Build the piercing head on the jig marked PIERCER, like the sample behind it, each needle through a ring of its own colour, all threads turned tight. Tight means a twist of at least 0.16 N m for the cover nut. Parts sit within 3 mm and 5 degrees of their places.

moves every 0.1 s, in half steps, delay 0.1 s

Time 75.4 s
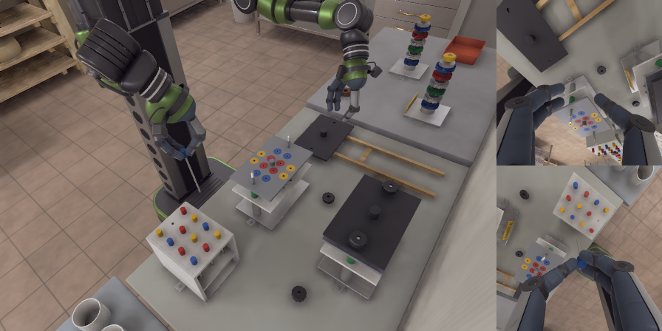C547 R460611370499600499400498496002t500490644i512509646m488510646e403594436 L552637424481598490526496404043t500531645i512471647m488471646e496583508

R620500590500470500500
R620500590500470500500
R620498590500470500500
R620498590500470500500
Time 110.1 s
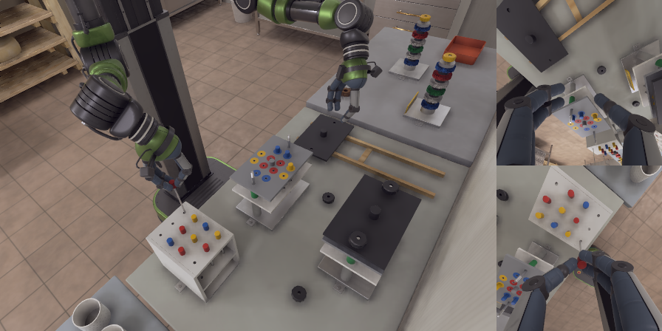C547 R447626364500600500400500499002t500490645i512508646m488510647e398596439 L552637424480598490526496404043t500531645i512471647m488471646e496583508

R529406524500484500500
R554444544500472500500
R578472559499462502500m500491496
R595490572499454502500
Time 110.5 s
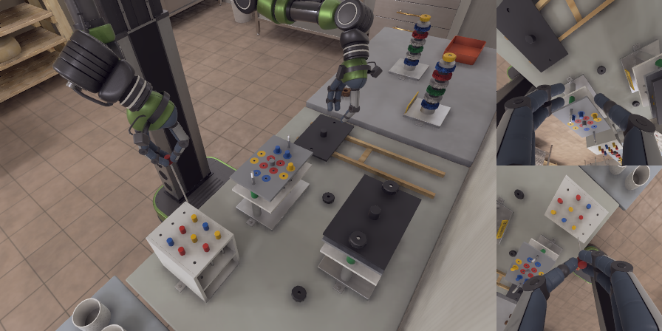C547 R452612368500600499401500489002t500491645i512508646m488510647e401594436 L552637424481598490526496404043t500531645i512471647m488471646e496583508

R602498579499450502500
R606500581499448502500
R606500581499448502500
R606502581499448502500
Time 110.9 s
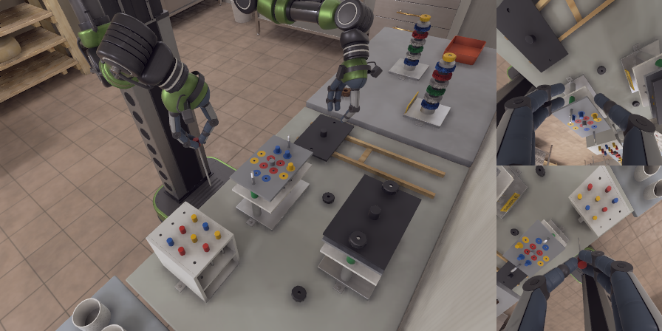C547 R468611379499600499407498463002t500491645i512508646m488510647e407594436 L552637424481598490526496404043t500531645i512471647m488471646e496583508

R606502581499448502500
R606502581499446502500
R604502580499448502500
R596508573499452502500
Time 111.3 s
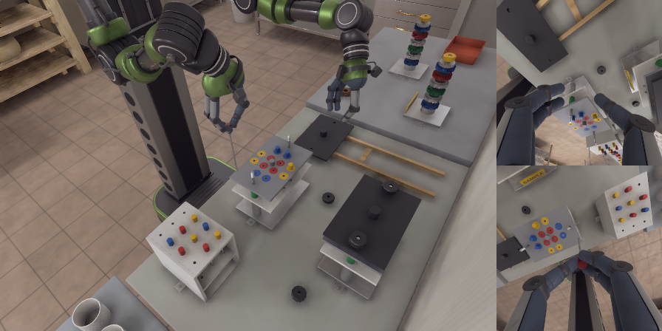C547 R485612391497600497421496439002t500491645i512508646m488510647e416591435 L552637424481598490526496404043t500531645i512471647m488471646e496583508

R581516563500460500500
R554534544500472500500
R531546527
R512540513500492500500
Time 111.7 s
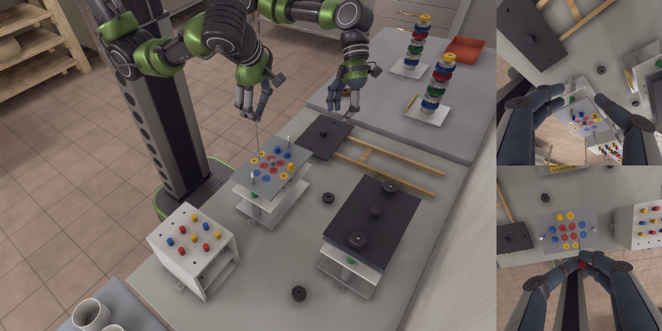C547 R497614400497600496435495424002t500491645i512508646m488510647e421590435 L552637424480598490526496404043t500531645i512471647m488471646e496583508

R502524505
hold
hold
hold
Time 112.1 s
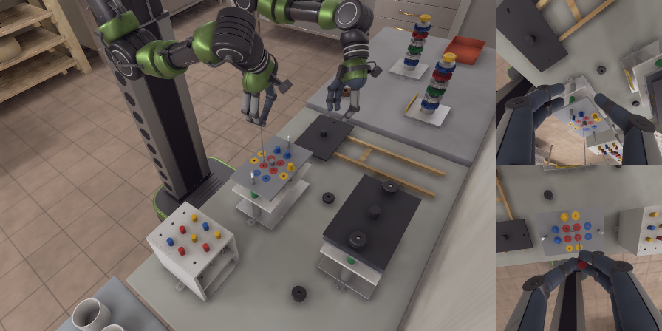C547 R499619401497600496437495422002t500491645i512508646m488510647e421590436 L552637424480598490526496404043t500531645i512471647m488471646e496583508

hold
R497504503
R496510505
R496512505
R497510503
